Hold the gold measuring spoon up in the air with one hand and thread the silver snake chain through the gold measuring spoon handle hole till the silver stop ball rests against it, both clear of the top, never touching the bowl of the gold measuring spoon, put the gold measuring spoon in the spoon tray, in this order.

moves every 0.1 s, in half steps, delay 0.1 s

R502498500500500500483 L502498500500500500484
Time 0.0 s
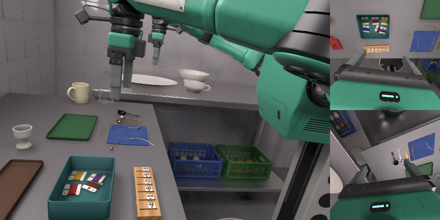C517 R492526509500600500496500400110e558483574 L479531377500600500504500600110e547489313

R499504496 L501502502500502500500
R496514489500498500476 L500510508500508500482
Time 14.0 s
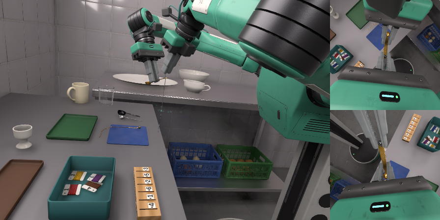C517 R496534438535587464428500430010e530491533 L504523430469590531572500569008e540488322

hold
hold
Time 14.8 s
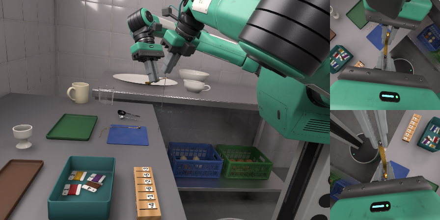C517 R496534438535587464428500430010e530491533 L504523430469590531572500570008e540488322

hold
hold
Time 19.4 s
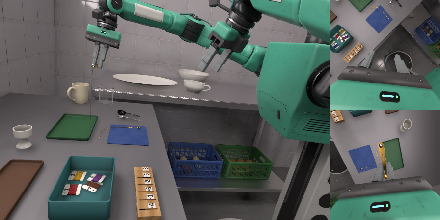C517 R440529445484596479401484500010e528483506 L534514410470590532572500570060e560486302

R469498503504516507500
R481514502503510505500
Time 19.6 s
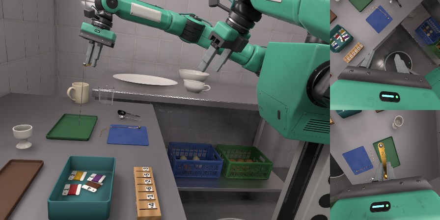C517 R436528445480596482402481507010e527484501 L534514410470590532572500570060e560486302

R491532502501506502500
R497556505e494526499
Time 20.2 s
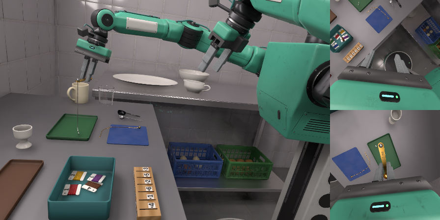C517 R433547446478596484403479510010e525493502 L534514410470590532572499570060e560486302

R503586503
R503586507e493546494
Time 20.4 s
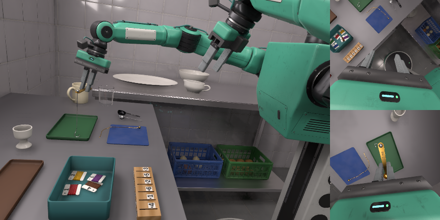C517 R433556445478596484403479510010e525498503 L534514410470590532572499570060e560486302

R501584513502500500500
R500580516504500501500
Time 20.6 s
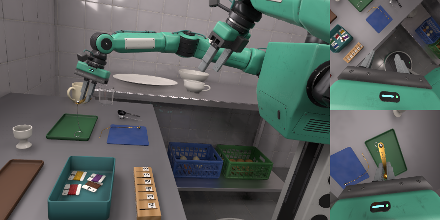C517 R433566446478596484403479510010e524502503 L534514410470590532572499570060e560486302

R502576519506502501500
R500556516
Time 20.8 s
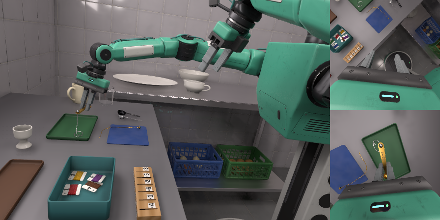C517 R433575448478597486403479510010e524507503 L534514410470590532572499570060e560486302

R501534515504500499500
R502514511
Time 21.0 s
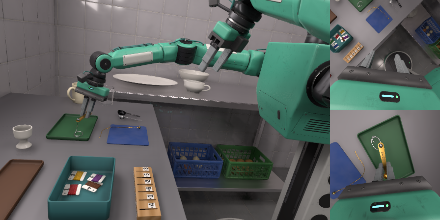C517 R432581450478597488403479510010e524509502 L534514410470590532572499570060e560486302

hold
hold
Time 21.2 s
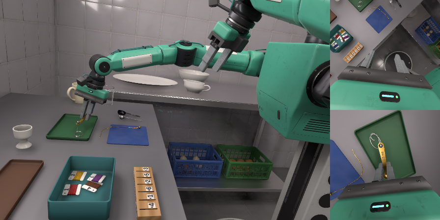C517 R432582450478597489403479510010e524510502 L534514410470590532572499570060e560486302

hold
hold
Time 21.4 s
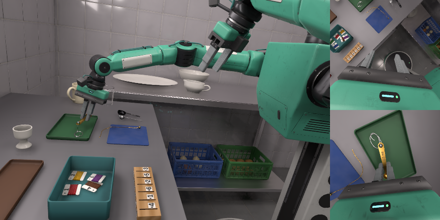C517 R432582450478597489403479510010e524510502 L534514410470590532572500570060e560486302

hold
R503496503 L503500505
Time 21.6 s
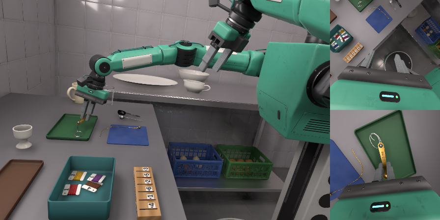C517 R432582450478597489403479510010e524510502 L534514410470590532572499570060e560486302

hold
L503498505
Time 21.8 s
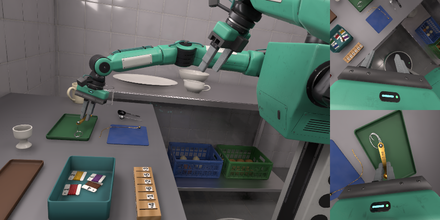C517 R432582450478597489403479510010e524510502 L534515410470590532572499570060e559486303

hold
hold
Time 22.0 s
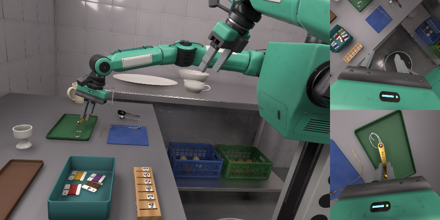C517 R432582450478597489403479510010e524510502 L534514410470590532572499570060e559486303

hold
hold
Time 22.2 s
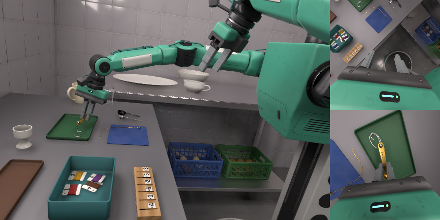C517 R432582450478597489403479510010e524510502 L534514410470590532572499570060e559486303

hold
hold
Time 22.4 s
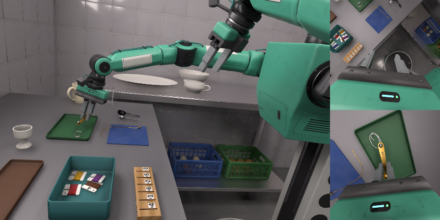C517 R432582450478597489403479510010e524510502 L534514410470590532572499570060e559486303

hold
hold
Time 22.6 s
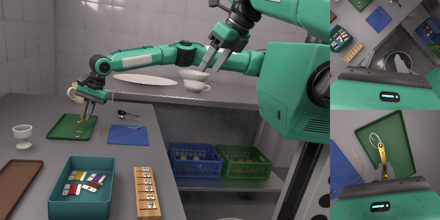C517 R432582450478597489403479510010e524510502 L534514410470590532572499570060e559486303

hold
hold
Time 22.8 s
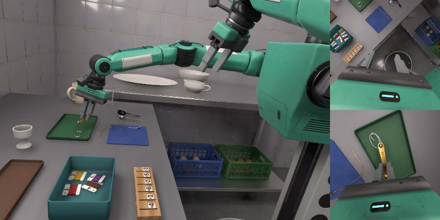C517 R432582450478597489403479510010e524510502 L534514410470590532572499570060e559486303

hold
hold
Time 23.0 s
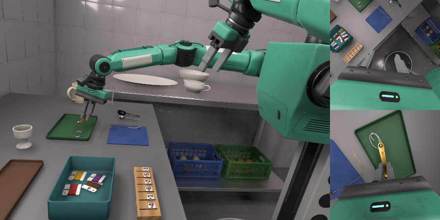C517 R432582450478597489403479510010e524510502 L534514410470590532572499570060e559486303

hold
hold
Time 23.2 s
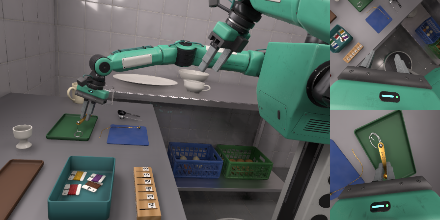C517 R432582450478597489403479510010e524510502 L534514410470590532572499570060e559486303

hold
hold
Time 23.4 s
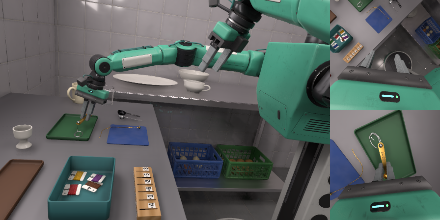C517 R432582450478597489403479510010e524510502 L534514410470590532572499570060e559486303

hold
hold
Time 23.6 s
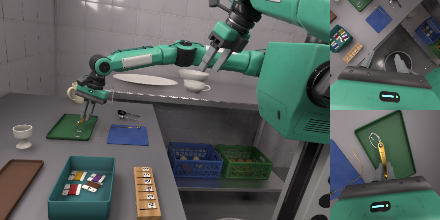C517 R432582450478597489403479510010e524510502 L534514410470590532572499570060e559486303

hold
hold
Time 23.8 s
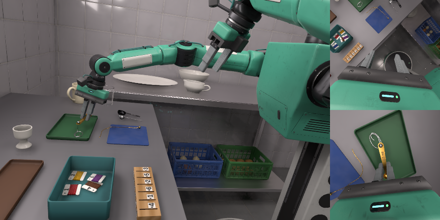C517 R432582450478597489403479510010e524510502 L534514410470590532572499570060e559486303

hold
hold
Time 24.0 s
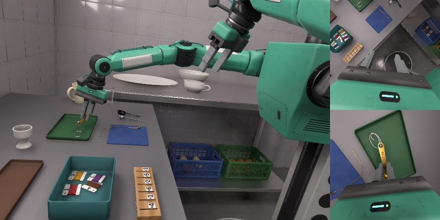C517 R432582450478597489403479510010e524510502 L534514410470590532572499570060e559486303

hold
hold
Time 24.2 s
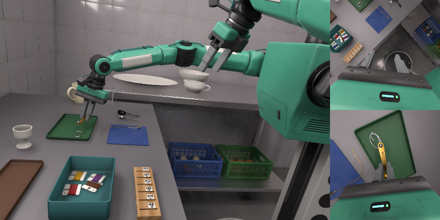C517 R432582450478597489403479510010e524510502 L534514410470590532572499570060e559486303

hold
hold
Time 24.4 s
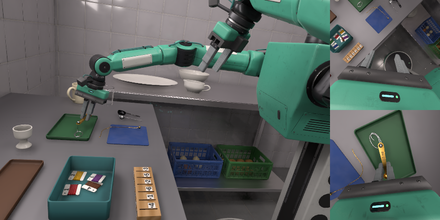C517 R432582450478597489403479510010e524510502 L534514410470590532572499570060e559486303

hold
hold
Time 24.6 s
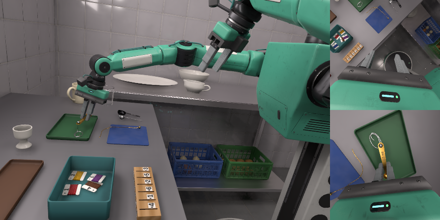C517 R432582450478597489403479510010e524510502 L534514410470590532572499570060e559486303

hold
hold
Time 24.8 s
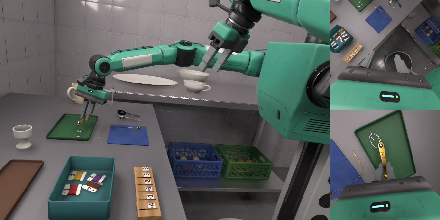C517 R432582450478597489403479510010e524510502 L534514410470590532572499570060e559486303

hold
hold
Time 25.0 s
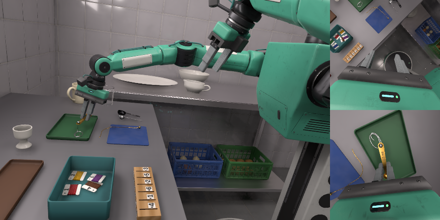C517 R432582450478597489403479510010e524510502 L534514410470590532572499570060e559486303

hold
hold
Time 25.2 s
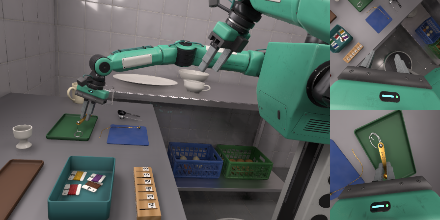C517 R432582450478597489403479510010e524510502 L534514410470590532572499570060e559486303

hold
hold
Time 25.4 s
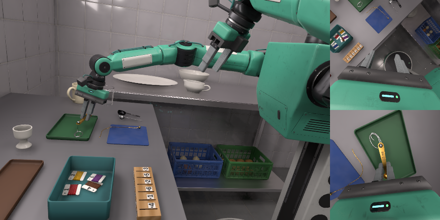C517 R432582450478597489403479510010e524510502 L534514410470590532572499570060e559486303

hold
hold
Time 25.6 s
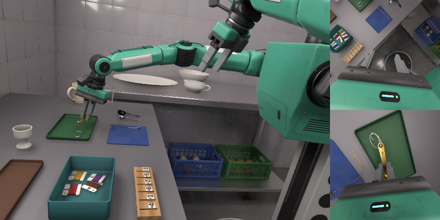C517 R432582450478597489403479510010e524510502 L534514410470590532572499570060e559486303

hold
hold
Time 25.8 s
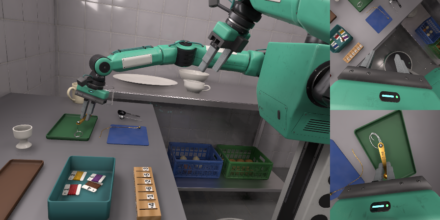C517 R432582450478597489403479510010e524510502 L534514410470590532572499570060e559486303

hold
hold
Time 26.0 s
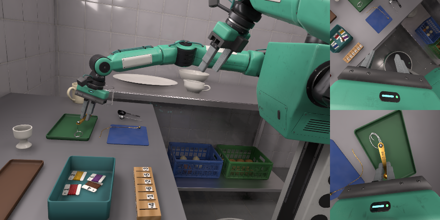C517 R432582450478597489403479510010e524510502 L534514410470590532572499570060e559486303

hold
hold
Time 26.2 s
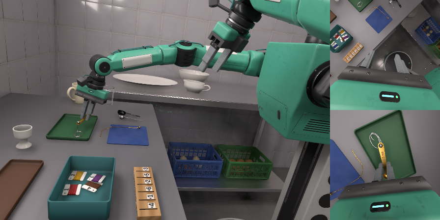C517 R432582450478597489403479510010e524510502 L534514410470590532572499570060e559486303

hold
hold
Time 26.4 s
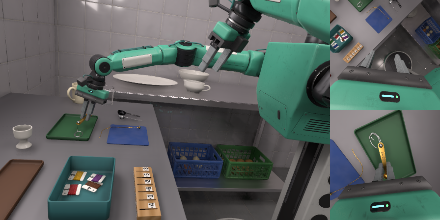C517 R432582450478597489403479510010e524510502 L534514410470590532572499570060e559486303

hold
hold
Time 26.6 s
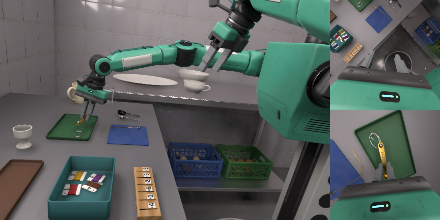C517 R432582450478597489403479510010e524510502 L534514410470590532572499570060e559486303

hold
hold
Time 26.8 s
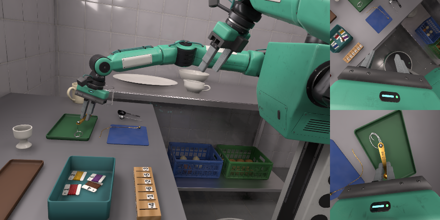C517 R432582450478597489403479510010e524510502 L534514410470590532572499570060e559486303

hold
hold
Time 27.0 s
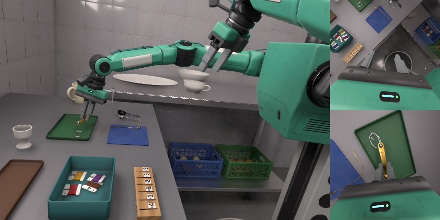C517 R432582450478597489403479510010e524510502 L534514410470590532572499570060e559486303

hold
hold
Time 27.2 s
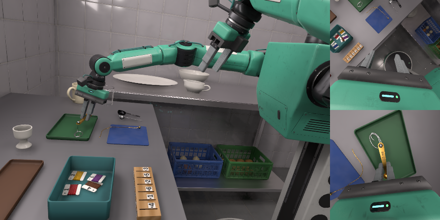C517 R432582450478597489403479510010e524510502 L534514410470590532572499570060e559486303

R503500503
R503502505
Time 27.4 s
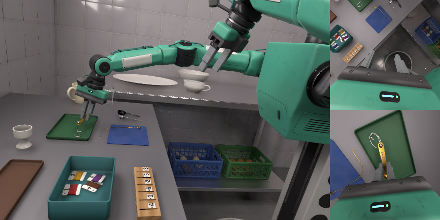C517 R432582450478597489403479510010e524510502 L534514410470590532572499570060e559486303

R502506511502502500500
R500510518504502499500
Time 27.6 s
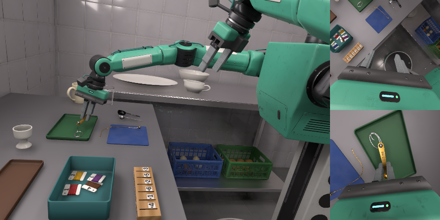C517 R432582451478597489403479510010e524510502 L534514410470590532572499570060e559486303

R498516526508502500500
R496518534510502500500
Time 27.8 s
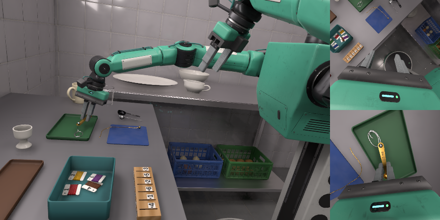C517 R432584453479597491403480510010e524512502 L534514410470590532572499570060e559486303

R496516534510502500500
R499512531508502500500
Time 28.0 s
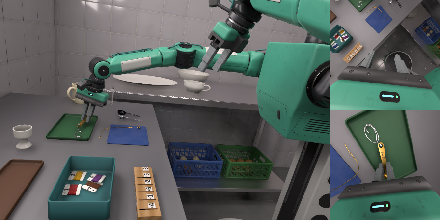C517 R431586456479598495403479510010e524513501 L534514410470590532572499570060e559486303

R501508523506502499500
R501502515
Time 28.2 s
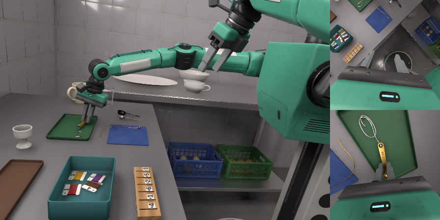C517 R431588459479598498403479510010e524513501 L534514410470590532572499570060e559486303

R503498507502500500500
hold
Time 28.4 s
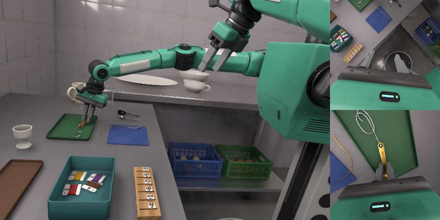C517 R430588460479598499403479510010e524514501 L534514410470590532572499570060e559486303

R503498503
hold
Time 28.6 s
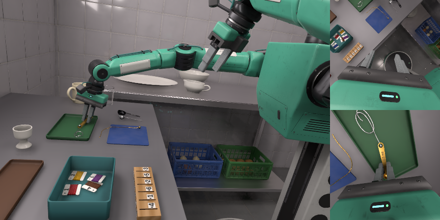C517 R430588460479598500403479510010e524514501 L534514410470590532572499570060e559486303

hold
R503496503500500500504
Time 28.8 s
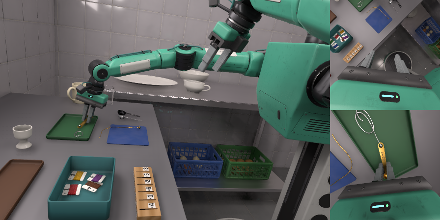C517 R430588460479598500403479510010e524514501 L534514410470590532572499570060e559486303

hold
R504496501500500500503
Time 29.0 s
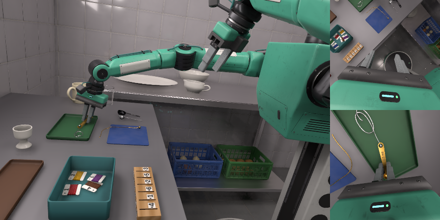C517 R430588460479598500403479510014e524514501 L534514410470590532572499570060e559486303

R506492501e498498489
R508482502500500500503e499488496
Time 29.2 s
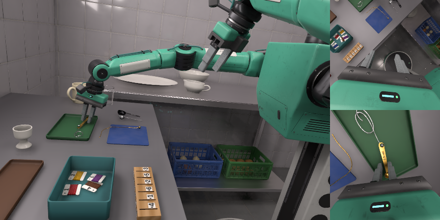C517 R430588460479598500403479510016e524513501 L534514410470590532572499570060e559486303

R507470504
R510462502500500500509
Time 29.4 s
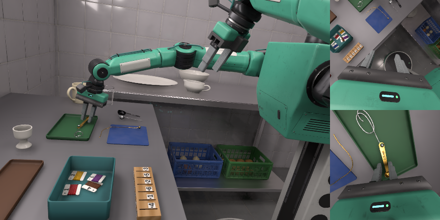C517 R431586460479598500403479510019e524510502 L534514410470590532572499570060e559486303

R510448502 L501498502
R511438505500500500513
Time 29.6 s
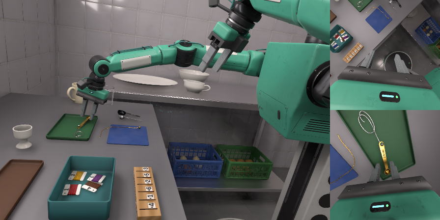C517 R431582460479598500403479510028e524507504 L534514410470590532572499570060e559486303

R526424510
R546416515500500500513e512428556
